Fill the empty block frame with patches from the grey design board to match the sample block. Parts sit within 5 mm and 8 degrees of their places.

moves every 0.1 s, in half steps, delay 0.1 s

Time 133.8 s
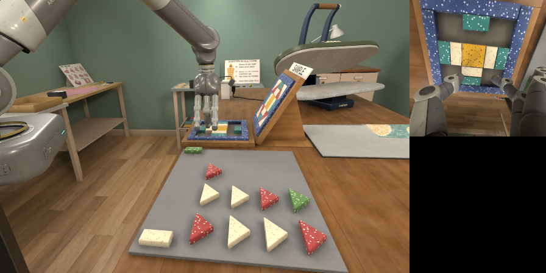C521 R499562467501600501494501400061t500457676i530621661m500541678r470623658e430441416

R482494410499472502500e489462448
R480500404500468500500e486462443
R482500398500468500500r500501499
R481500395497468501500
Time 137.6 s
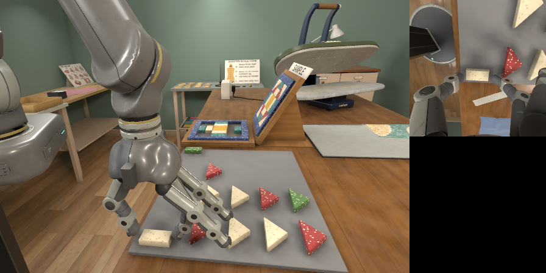C521 R472572333500600500599500484061t500457676i530625657m500541678r470624657e418424357

R500508500
R500504500
hold
hold
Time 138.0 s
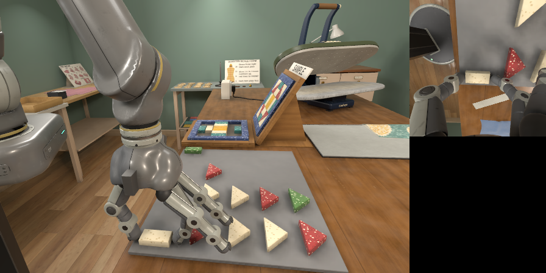C521 R472573333500600500599500484060t500457676i530625657m500541678r470624657e419424357

Rt500505500m500495500
hold
Rt500505500m500495500
Rt500501500m500495500
Rm500495500
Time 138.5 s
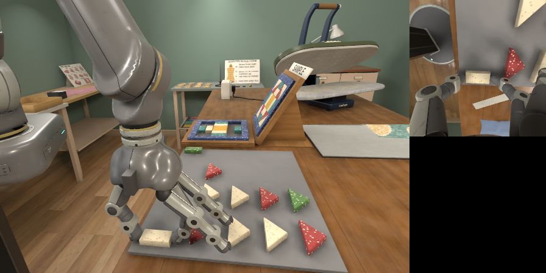C521 R472573334500600500599500484054t500460676i530625657m500537678r470624657e419424357

Rt500502499m500498499
Rt500505499i500496503m500496499r500497503
R498502499i500494505r500496504
Ri500493506r500494505
R500498500i500493506r500492506
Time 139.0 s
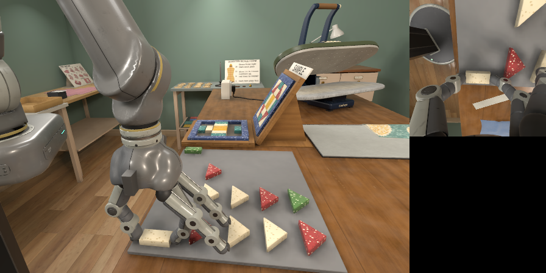C521 R472573333500600500599500484052t500462676i530620661m500537678r470621660e419424357

R500492500i500493505r500492506
R500484500i500496503m500495499r500494505
R501476503t500503499i500497502r500495504
R503466509500502500500i500497502
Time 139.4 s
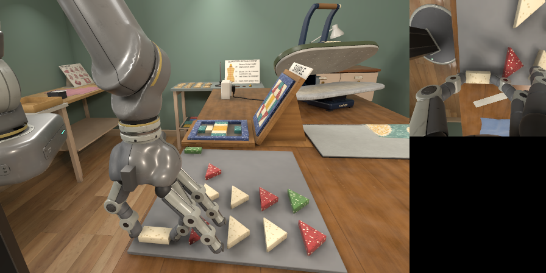C521 R472570334500600500599500484052t500462676i530613666m500537678r470613667e416423358

R507462523500508500500
R514462542500514500500
R522470562500520500500
R529482581500526500500
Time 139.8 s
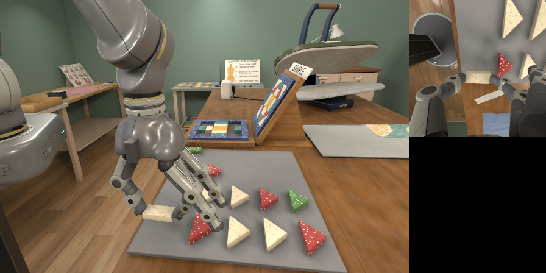C521 R475562342500600500597500474052t500462676i530611668m500537678r470611668e411421363

R534492592502530501500
R536498599502530501500
R535502601502532501500
R536500604500534500500e522508524
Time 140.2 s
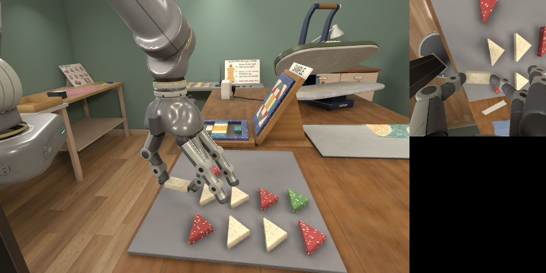C521 R483561364500600500588500452052t500462676i530611668m500537678r470611668e414421370

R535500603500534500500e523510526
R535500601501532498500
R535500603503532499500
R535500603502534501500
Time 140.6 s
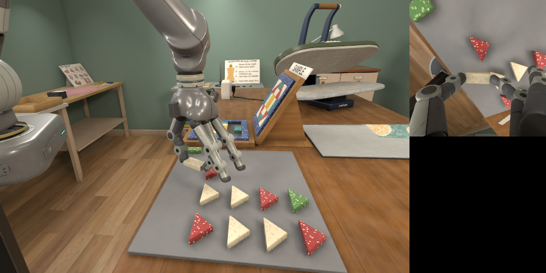C521 R491561387500600500573500431052t500462676i530611668m500537678r470611668e420424377

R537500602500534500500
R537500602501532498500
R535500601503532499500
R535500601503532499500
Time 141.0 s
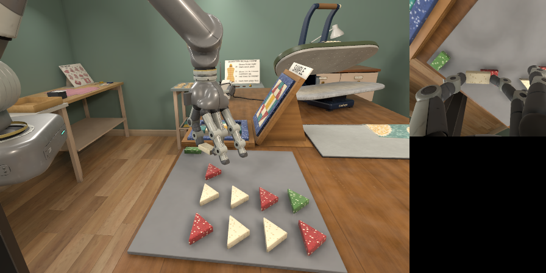C521 R499561410499600500553500415052t500462676i530611668m500537678r470611668e427429387

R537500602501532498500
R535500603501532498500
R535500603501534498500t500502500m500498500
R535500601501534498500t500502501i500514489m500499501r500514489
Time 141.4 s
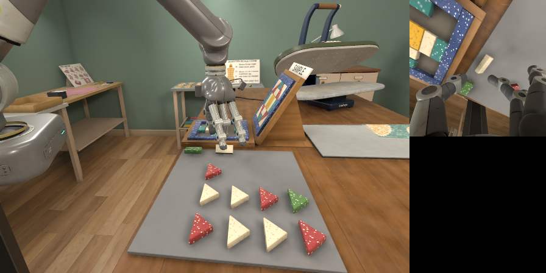C521 R507561432500600500529500404045t500464675i530611668m500532677r470611668e433436400

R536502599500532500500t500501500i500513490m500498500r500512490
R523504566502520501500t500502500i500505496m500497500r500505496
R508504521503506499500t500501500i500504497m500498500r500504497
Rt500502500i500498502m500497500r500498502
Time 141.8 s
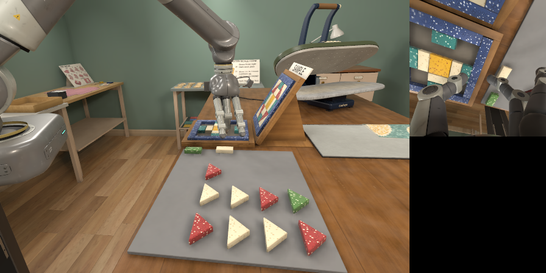C521 R512562447500600500514500401040t500466675i530621660m500530677r470621660e437442408

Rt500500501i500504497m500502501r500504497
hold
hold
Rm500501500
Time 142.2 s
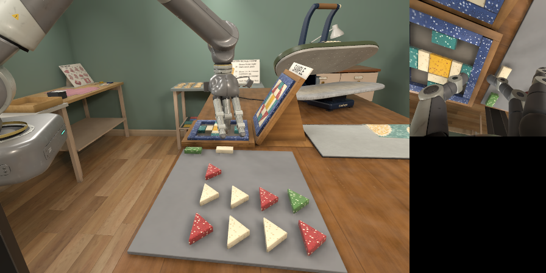C521 R512562446500600500514500401042t500466676i530623659m500531678r470624657e436442408

Rt500496500m500505500
R500498500t500491500m500509500
R500494500
R498496493500502500500
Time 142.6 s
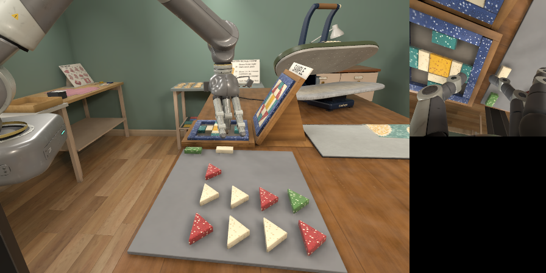C521 R512561446500600501514501401055t500460676i530623658m500538678r470625657e436441408

R497498484500506500500
R494500467500510500500
R490500446500516500500
R486500426500522500500
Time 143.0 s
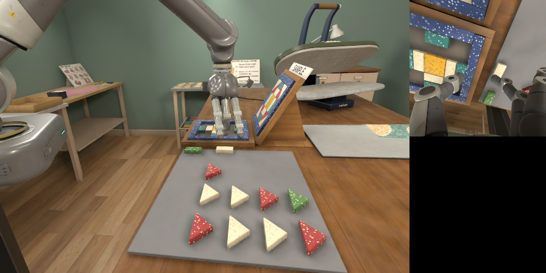C521 R511561439500600501506501400059t500458676i530623658m500540678r470625657e434439405

R483500413500526500500
R481500406499528502500
R483498400499530502500
R483500400500530500500
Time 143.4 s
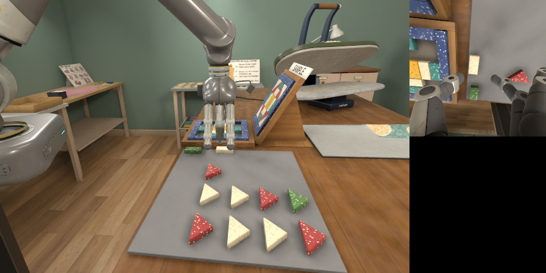C521 R507561419500600501485501401059t500458676i530623658m500540678r470625657e430433397

R482500398498530499500
R479500399497530501500
R481500400499530502500
R482500398500530500500
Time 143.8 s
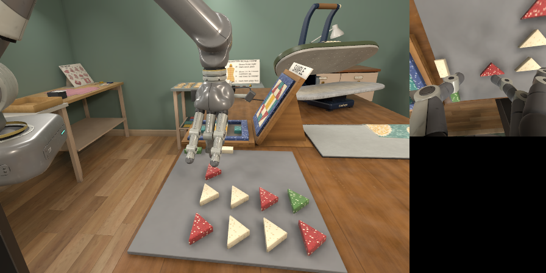C521 R502561396500600501462501407059t500458676i530623658m500540678r470625657e427429390

R481500400500530500500
R481498402499530502500
R481500400497530501500
R481500400497530501500
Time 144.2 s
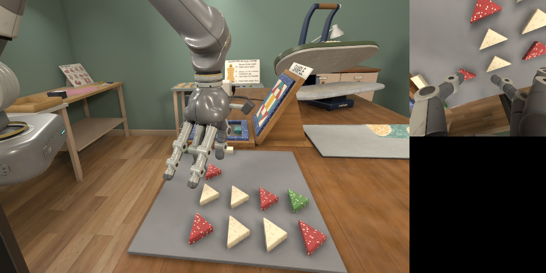C521 R498561374500600501442501419059t500458676i530623658m500540678r470625657e424427384

R481500402500528500500
R483500400500528500500
R482500398497530501500e504500468
R481500400497530501500
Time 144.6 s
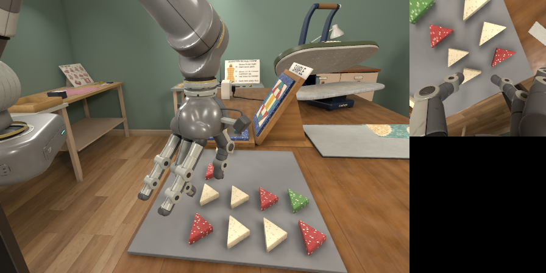C521 R494561352500600500425500434059t500458676i530623658m500540678r470625657e425426377

R481502400500530500500
R481508400500530500500
R481514402500530500500
R483520409498528499500
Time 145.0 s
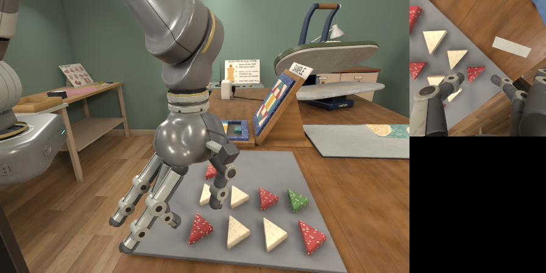C521 R490563330500600501412501453059t500458676i530623658m500540678r470625657e428428370

R485524415497526501500
R488522431499520502500
R491520449500514500500
R493514468498510499500
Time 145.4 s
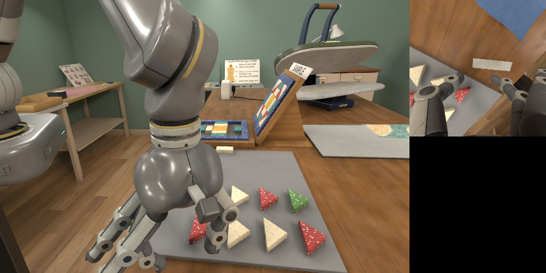C521 R487568314500600501405500468059t500458676i530623658m500540678r470625657e434432364

R495506482498506499500
R500502494
hold
hold
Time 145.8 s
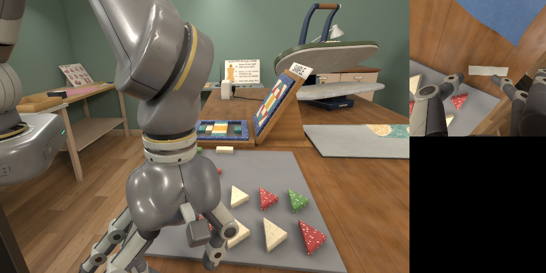C521 R486569312500600500404500470059t500458676i530623658m500540678r470625657e435433363

hold
R500500500
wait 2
R500490500
R499478502
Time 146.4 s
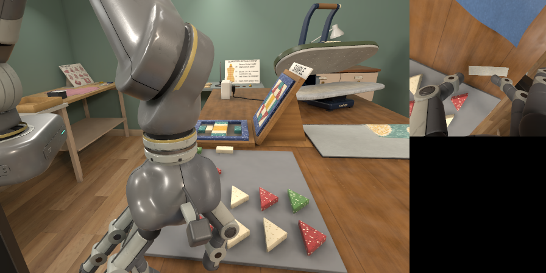C521 R486569312500600500404500470059t500458676i530623658m500540678r470625657e434433363

R500466506
R503464516500502500500
R509476532500504500500
R511490552500506500500
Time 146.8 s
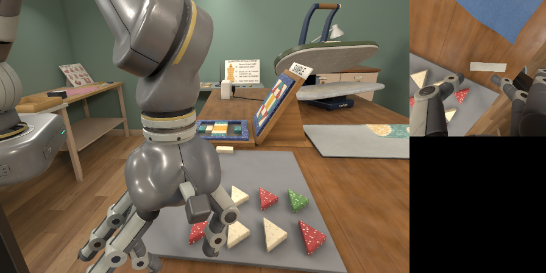C521 R487563313500600500404500471059t500458676i530623658m500540678r470625657e431430365

R515498572500508500500
R518500588500510500500
R520500596500510500500
R521500601500510500500e489494536
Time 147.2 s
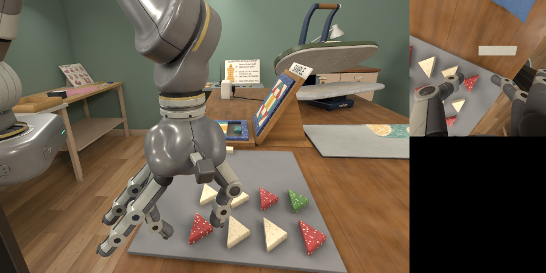C521 R491561331500600500402500478059t500458676i530623658m500540678r470625657e428428375

R522500603500510500500
R522500603502510501500
R522500603502512501500
R522500601500512500500
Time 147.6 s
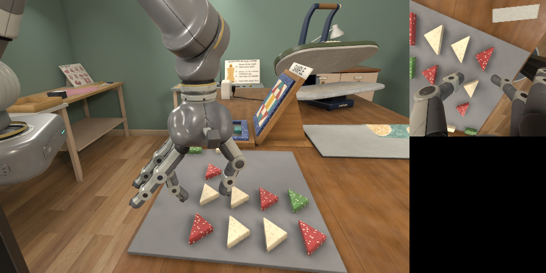C521 R495561351500600500401500485059t500458676i530623658m500540678r470625657e426427381

R522500603500510500500
R522500603502510501500
R522500603502510501500
R522500601500510500500
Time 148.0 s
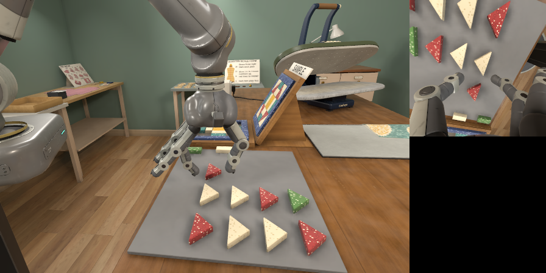C521 R501561377500600500400500495059t500458676i530623658m500540678r470625657e426430394

R522500601501510498500
R522500603501512498500
R521504601502512501500e504526560
R521510601502510501500e502536578
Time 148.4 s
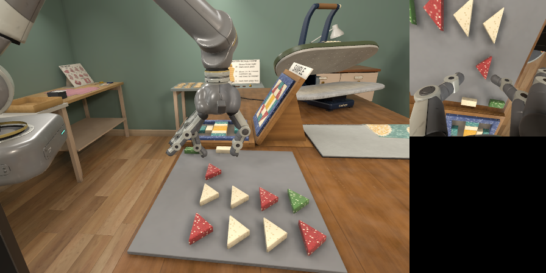C521 R506561400500600500400500504059t500458676i530623658m500540678r470625657e427434406

R522516597501508498500e499546590
R520518588501508498500e494550591
R515516572500508500500e495546574
R512514554500506500500e496538553
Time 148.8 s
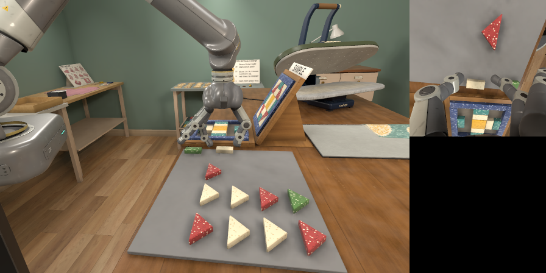C521 R510565420500600500401500511059t500458676i530623658m500540678r470625657e426444425

R508512534e495528534
R505506518503502499500e495516522
R502502507
hold
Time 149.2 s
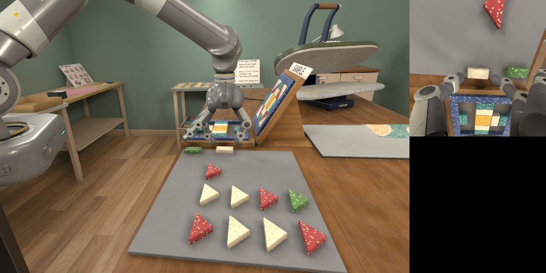C521 R512567427500600500401500514059t500458676i530623658m500540678r470625657e426449430

hold
hold
hold
R498508499
R498516499500502500500e499514516
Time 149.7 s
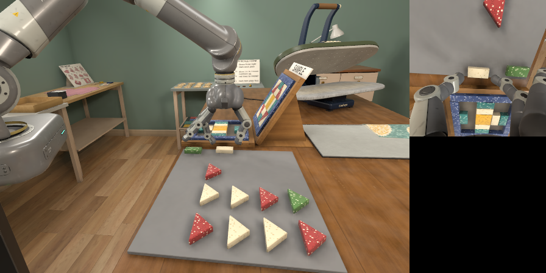C521 R511567427500600500401500514059t500458676i530623658m500540678r470625657e426449430

R498522499e499522523
R498522499500502500500e500520519
R500518500e503514511
R500514500e503508505
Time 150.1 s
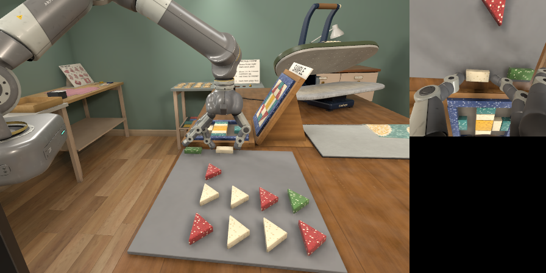C521 R511572427500600500401500515059t500458676i530623658m500540678r470625657e426453434

R500508500e502504501
R500504500e502500501
hold
hold
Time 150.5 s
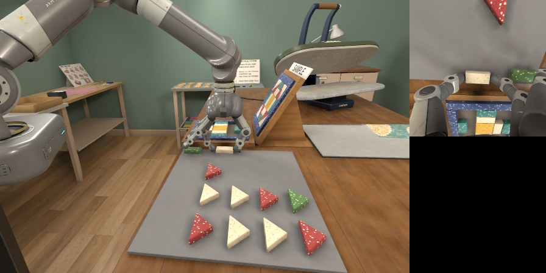C521 R511573427500600500401500515059t500458676i530623658m500540678r470625657e427453434

hold
Rt500505500m500496500
Rm500495500
Rt500505500
Rt500506500m500495500
Rt500502499i500501499m500497499r500499500
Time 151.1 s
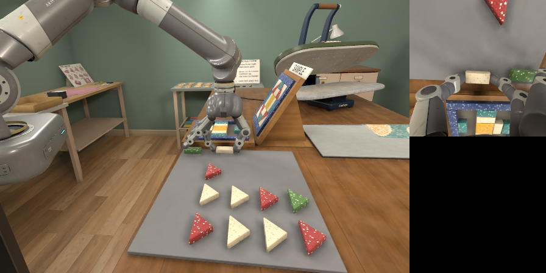C521 R511573427500600500401500515053t500461676i530623658m500537678r470625657e427453434

Rt500503499i500498501m500495499r500497503
Rt500503499i500496503m500494499r500494505
Ri500496503r500492506
R500496500r500495504
